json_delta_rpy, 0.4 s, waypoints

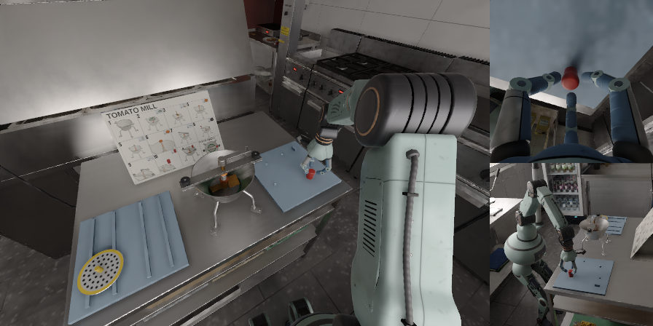R 471 -236 62, -1 1 -100, 9 -100 -1, 36, tips 0 -27 146, 22 13 145, -22 13 145. Base. Camera 52 186 632, 67 -20 -71, -29 -96 0

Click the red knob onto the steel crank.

{"arm": {"position": {"x": -0.2, "y": 0.3, "z": -26.8}, "grip": 0.29, "thumb": {"thumb_x": 0.0, "thumb_y": -2.0, "thumb_z": 1.0}, "index": {"index_x": 2.9, "index_y": 2.0, "index_z": 2.2}, "middle": {"middle_x": -2.9, "middle_y": 1.2, "middle_z": 2.3}}}
